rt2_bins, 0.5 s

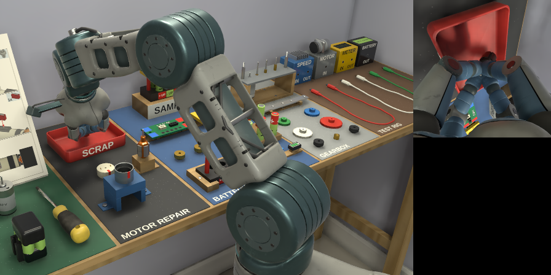R 792 24 61, 50 -30 -81, 38 -77 52, 0, tips 0 -9 157, 8 0 157, 0 7 158, -8 0 157. Base. Camera -145 541 639, 63 -60 -49, -67 -74 5

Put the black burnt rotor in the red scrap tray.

0 125 130 124 128 128 128 255 128 126 129 133 128 131 128 133 131 125 128 130 128 128 128
